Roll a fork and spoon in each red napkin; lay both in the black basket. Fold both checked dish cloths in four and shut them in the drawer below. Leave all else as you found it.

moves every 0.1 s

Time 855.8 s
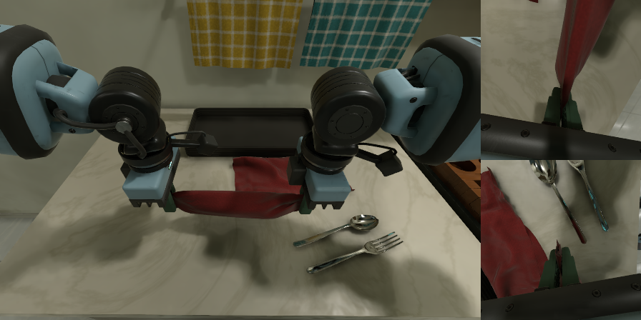C546 R536589306500600500500500400006e610524286 L473590308499600500500500400004e403515282 E500545

B501495500
B501496500
B501496500
B500496500
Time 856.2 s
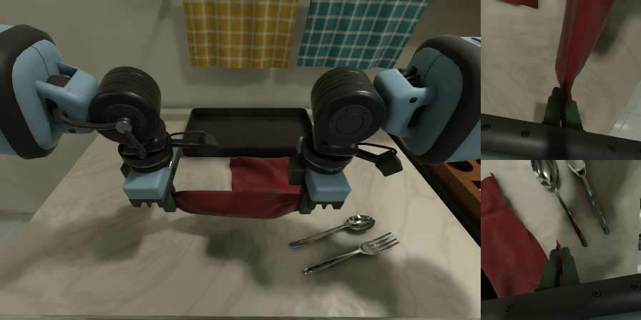C546 R536589306500600500500500400006e610524286 L473590308499600500500500400004e403515282 E500545

B500496500
B500497499
B501497500
B501497500
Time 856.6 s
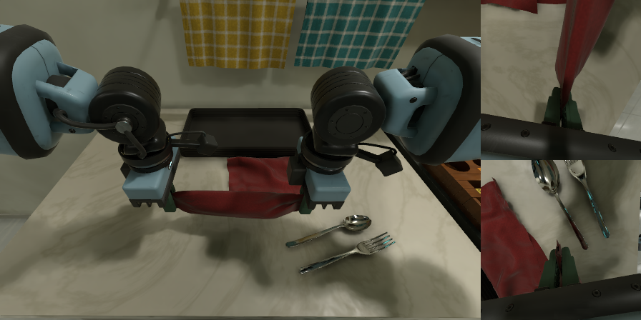C546 R536589307500600500500500400006e610524286 L473589308499600500500500400004e403515283 E500545

B500497500
hold
B500499500
B501499500
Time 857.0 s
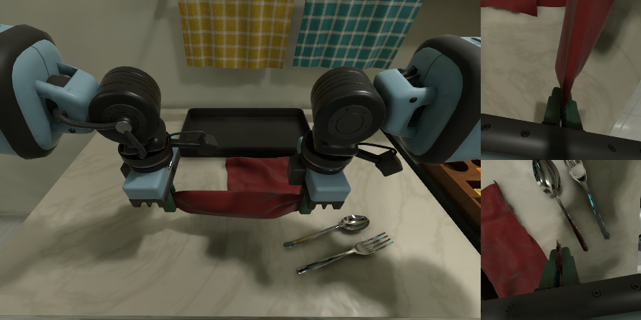C546 R536589307500600500500500400006e610524286 L473589308499600500500500400004e403515283 E500545

hold
hold
hold
B500499500
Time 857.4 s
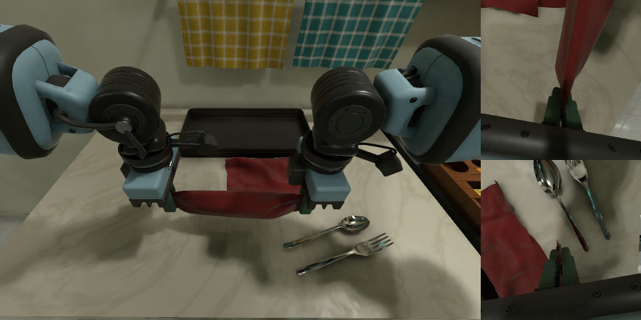C546 R536589307500600500500500400006e610524286 L473589308499600500500500400004e403515283 E500545

B500498500
B500497500
B500496500
B500496500
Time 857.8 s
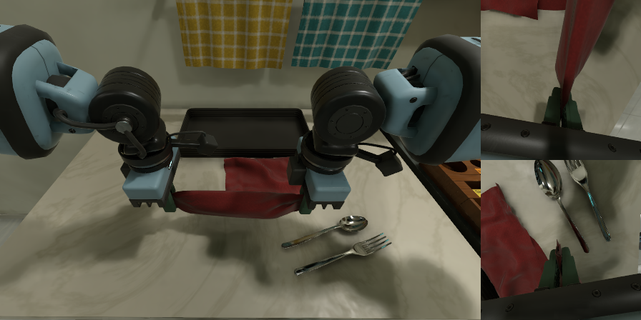C546 R536589307500600500500500400006e610524286 L473590308499600500500500400004e403515283 E500545

B501496500
B501495500
B501495500
B501495500
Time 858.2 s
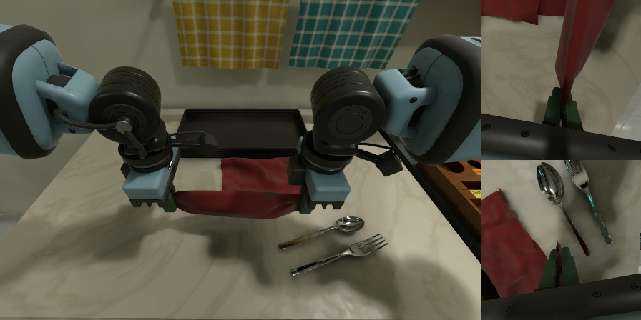C546 R536589306500600500500500400006e610524286 L473590308499600500500500400004e403515282 E500545

B500496500
B500496500
B501496500
B501497500
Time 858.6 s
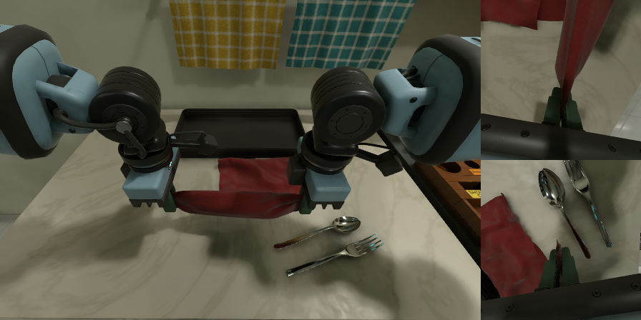C546 R536589307500600500500500400006e610524286 L473589308499600500500500400004e403515283 E500545

B500498500
B500498500
hold
hold
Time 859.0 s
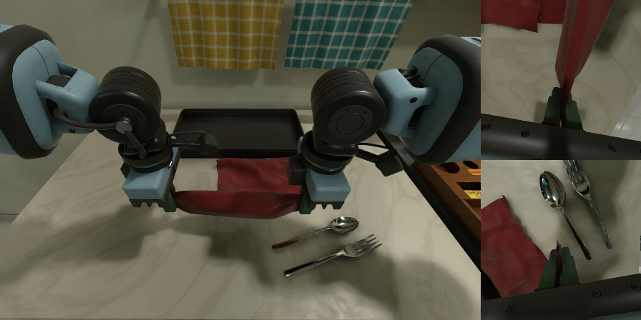C546 R536589307500600500500500400006e610524286 L473589308499600500500500400004e403515283 E500545

hold
hold
hold
hold
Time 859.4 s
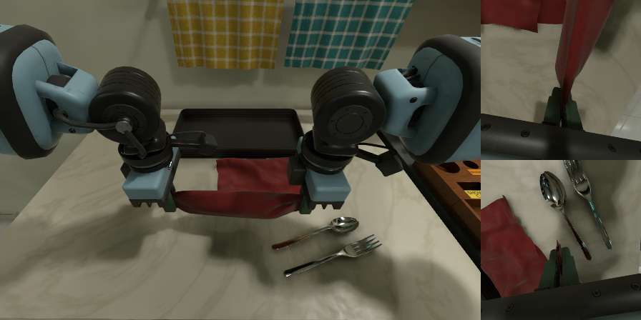C546 R536589307500600500500500400006e610524286 L473590308499600500500500400004e403515283 E500545

R500495515502500500500 L500494515502500500500
R500489530504500500500 L500489530504500500500
R500487536504500500500 L501487536504500499500
R500488537505500500500e493497503 L501488536505500499500
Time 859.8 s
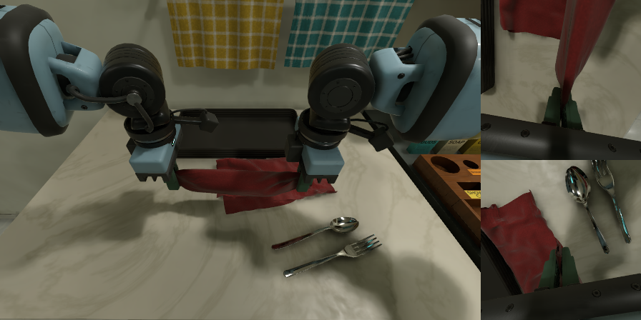C546 R536584319500600505500505400006e608523287 L473585320500600505500505400004e404515284 E500545

R500492540506500500500e490496504 L500491539506500500500
R500495543506500500500e487498506 L500495544506500500500
R501497545506500500490 L500497546506500500500
R501498546506500500500 L501497546507500500500e516502508
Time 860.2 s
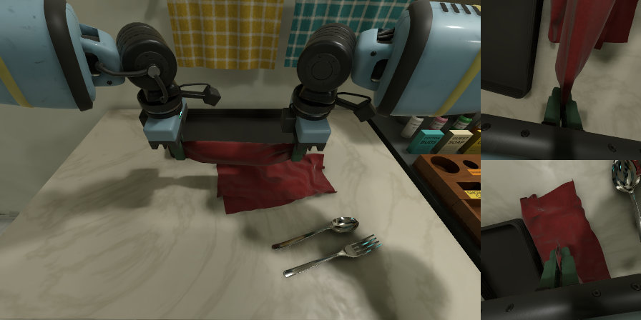C546 R536582338500599513500513401005e603523289 L473583339500599513500513401004e410516287 E500545

R500497545507500500500 L501497545507500500500
R500497544507500500500 L500496544507500500500
R500500540506500500500e483503507 L500499541506500500500
R500503535504500500500e484504506 L500503535505500500500
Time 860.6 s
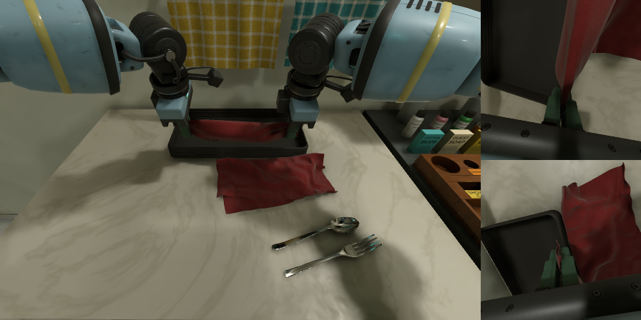C546 R536582356501598521500521402005e595525293 L473582357500598521500521402004e417518291 E500545

R500503533504500500500e482505507 L501504533504500500500
R500504533504500501500 L501503533504500500500
R500505532504500500500 L500504533504500500500
R500504531504500500500 L500504532
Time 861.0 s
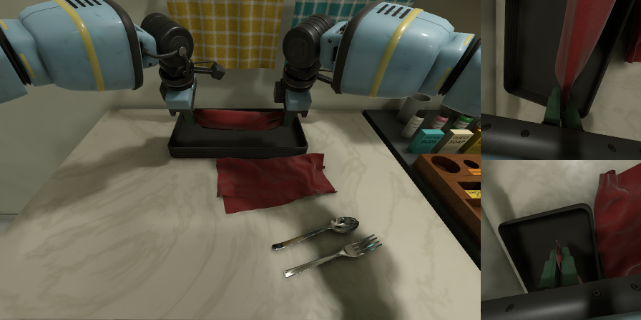C546 R536583370500597526500526403005e587528296 L473584371500597526500526403004e426523295 E500545

R499508526 L501508526502500499500
R500511521 L501511521
R500513518 L500513518
R500513517 L500513517
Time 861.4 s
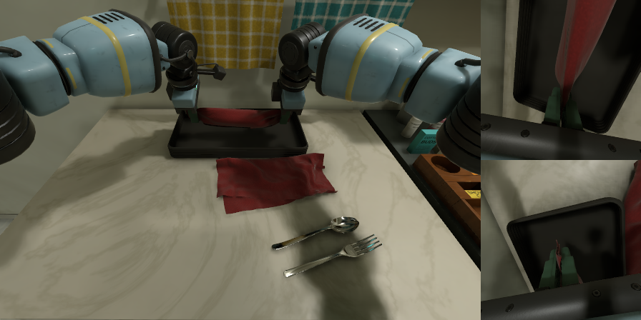C546 R536588379500596527500527404005e578533298 L473589380500596527500527404004e435530298 E500545

R500514511 L500513511
R500514505 L500514505
R500513502 L500514503
R500513502 L500513502
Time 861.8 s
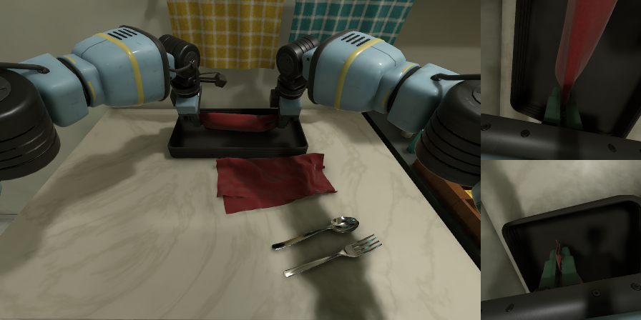C546 R536594382500596528500528404005e574538299 L473595383500596527500527404004e439535299 E500545

R500509502 L500508501
hold
hold
hold
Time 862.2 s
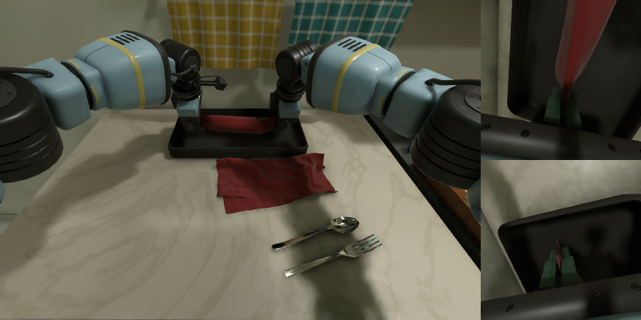C546 R536596382500596528500528404005e573539299 L473596383500596527500527404004e439536299 E500545

hold
R500500500 L500500501
R500502500 L500502501
R500504501499500500500 L501504501
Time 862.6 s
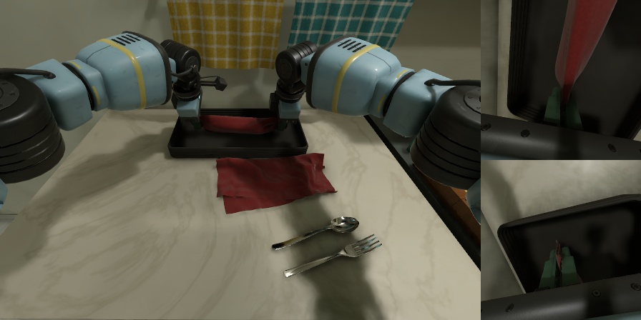C546 R536596382500596528500528404005e573539299 L473597383500596527500527404004e440536299 E500545

R500505502 L501505502499500500500
R499506502499500500500 L500505502
R499505502 L500505502
R499504503499500500500 L500504503500500500500
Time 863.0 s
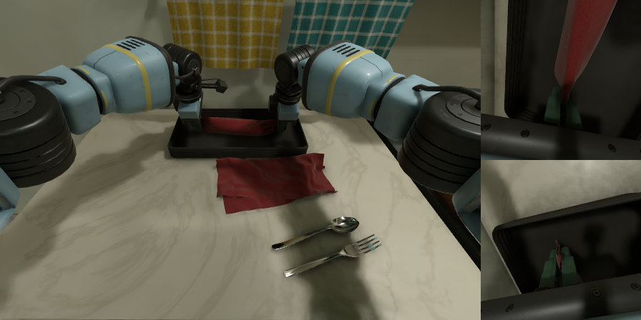C546 R536598383500597526500526403005e570541299 L473599384500597526500526403004e442539299 E500545

R500503504 L500504504499500500500
R500503505499500500500 L501503505
R500503505 L501503505499500500500
R499503502 L500502503
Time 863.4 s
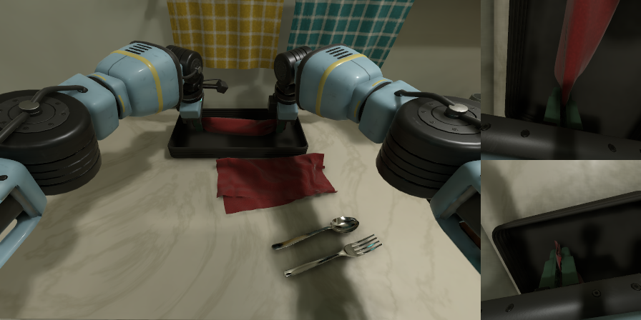C546 R536600385500597524500524403005e564543299 L473601386500597524500524403004e449542299 E500545

R500501501 L500501501
R501500500500500500500
R500500500
hold
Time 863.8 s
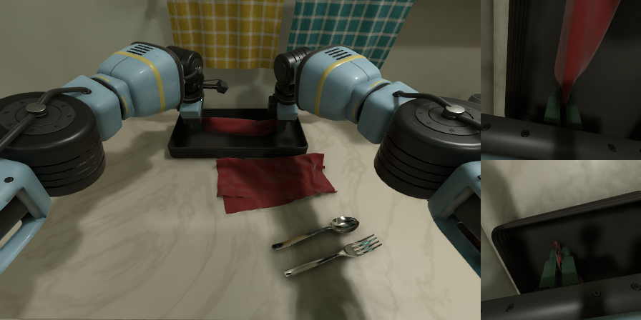C546 R536600385500597524500524403005e563544299 L473601386500597524500524403004e450543299 E500545

hold
R500499500500500500510 L500499500500500500510
R500499500500500500517 L500499500500500500518
R500498500
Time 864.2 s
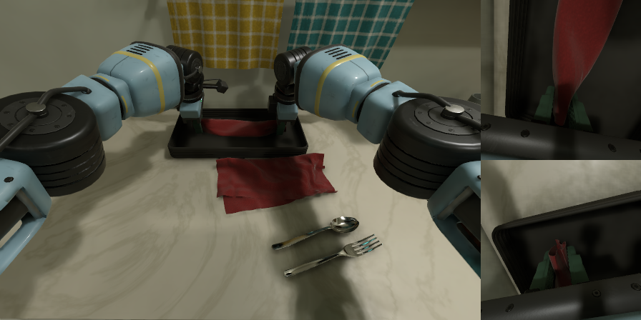C546 R536600385500597524500524403022e563544299 L473600386500597524500524403022e450543299 E500545

L500499500
hold
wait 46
R500500500500500500510 L500500500500500500510
R500499500 L500499500
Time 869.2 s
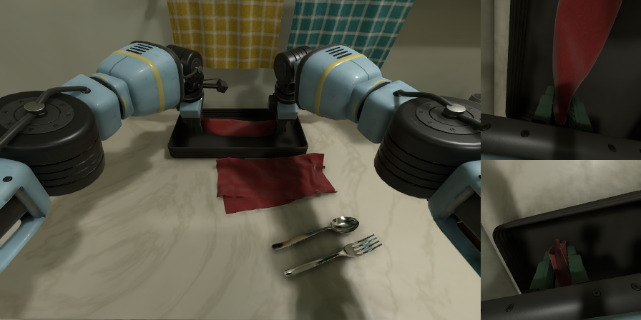C546 R536600385500597524500524403023e563543299 L473600386500597524500524403023e450542299 E500545

R500497500500500500519 L500498500500500500519
R500497500 L500497500
R500496499 L500496499
R500491498 L500491498
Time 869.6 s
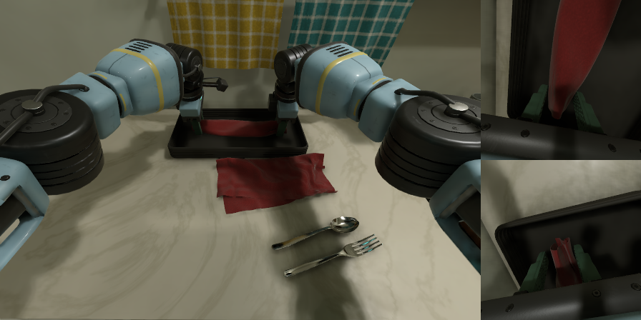C546 R536598385500597524500524403042e563543299 L473599386500597524500524403042e450541299 E500545

R501486497 L499486497501500500500
R500484496501500500500e512486500 L499483496
R500483496501500500503 L499483496
R500484497 L500484496
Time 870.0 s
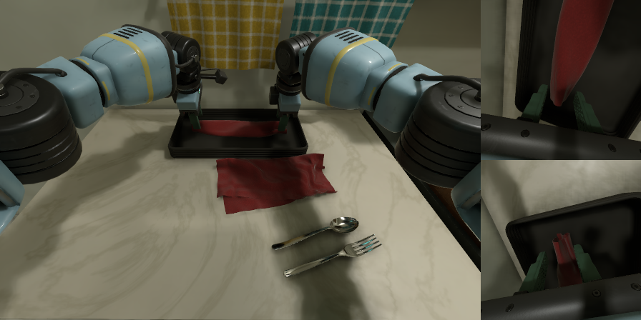C546 R536592383500597525500525403043e568538299 L473592385500597525500525403042e444536299 E500545

R500485495 L501485494500500500500
R500485483499500500497 L500485484499500500500
R500485471498500500495 L499486471498500500497
R500486465497500500500 L499487464497500500500e465474491
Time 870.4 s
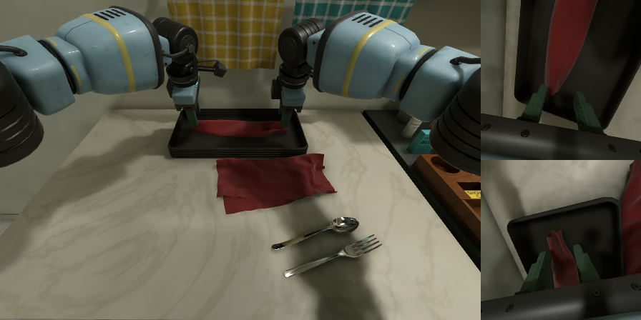C546 R536585376500597524500524403040e578532298 L473586378500597524500524403039e434529297 E500545

R500487466497500500500e528484493 L499488465496500500500e472479491
R500493478e516489495 L500492478e484490495
R500498493498500500500 Le495498498
hold
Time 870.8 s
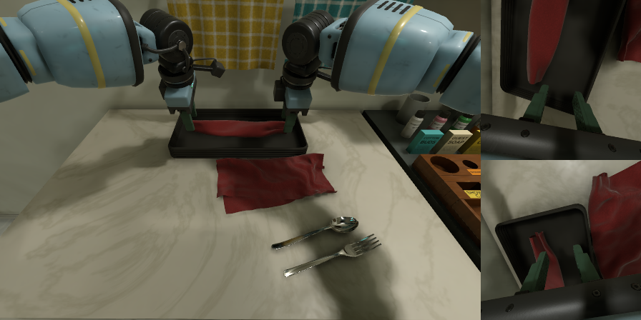C546 R536582367500598521500521402040e586528296 L473582368500598521500521402039e426523295 E500545

R500501500
hold
hold
hold
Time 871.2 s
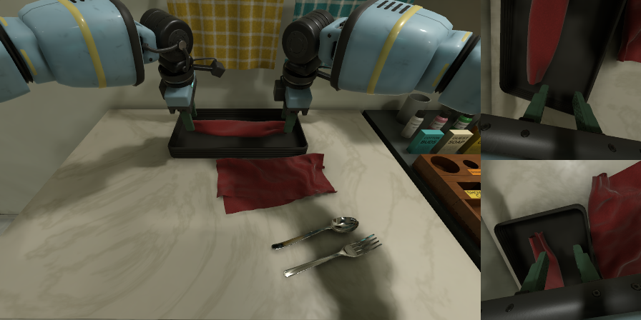C546 R536582367500598521500521402040e586528296 L473582368500598521500521402039e427523295 E500545

R507502489498500500497 L506502486498500500500
R515503476496500500500 L512504472496500501496
R519503471496500500500 L515504467495500501500
R518504471495500500496 L515504467495500500497
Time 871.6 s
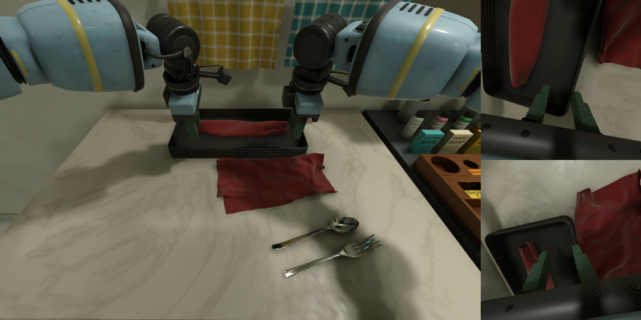C546 R541583359500599517500517401037e594528294 L477584359500599516500516401035e425522294 E500545

R517505471495500500500e527497489 L514504468495500500500
R517504472495500500497e526497488 L514504468495500500500
R518504471495500500500e525499488 L515504467495500500500
R518505472495500500500e524502488 L515505468495500500496
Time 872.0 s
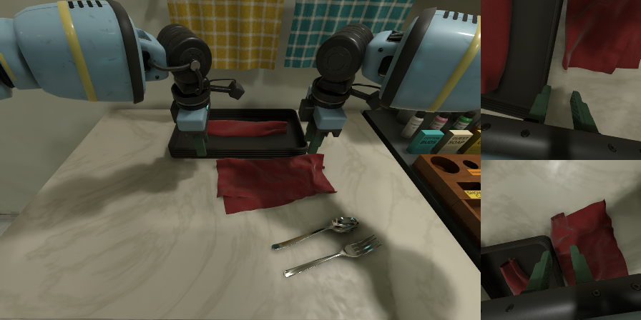C546 R549585346500600510500510400030e606527289 L484586345500600509500509400032e423520293 E500545

R515508477496500500500e520502490 L513508473496500500500e502496499
R512511482496500500500 L510512479496500500500
R511513485496500500500 L509513482497500500500
R511514485496500500500 L509513482497500500500
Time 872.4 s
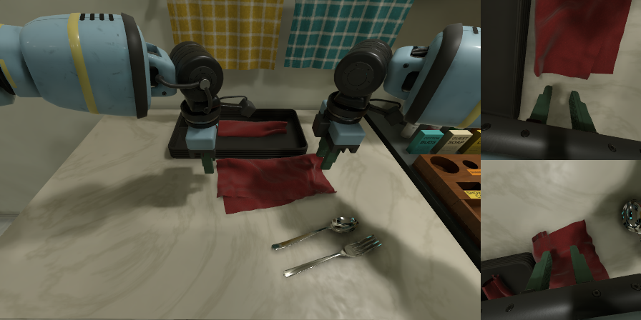C546 R555590338500600504500504400030e613529285 L489590334500600504500504400028e424520293 E500545

R512513485497500500500 L509513482497500500500
R511511486497500500500 L508512484497500500497
R506507491 L505507490
hold
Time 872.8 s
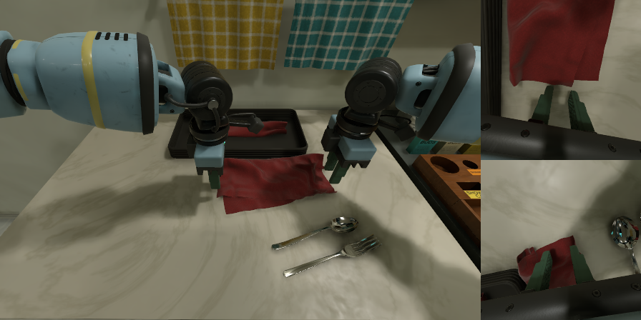C546 R559594332500600500500500400030e618531283 L492595328500600501500501400025e425522294 E500545

L500500500
R500500501
hold
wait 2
R500505500500500500496 L500505500
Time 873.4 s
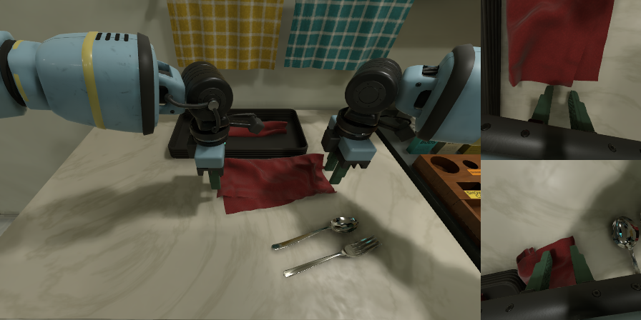C546 R559595332500600500500500400030e618531283 L492595328500600501500501400025e425522294 E500545

R501510500500500500495 L500511500
R501513500 L501514501
R501513500 L501513501499500500497
R501513499 L500512501
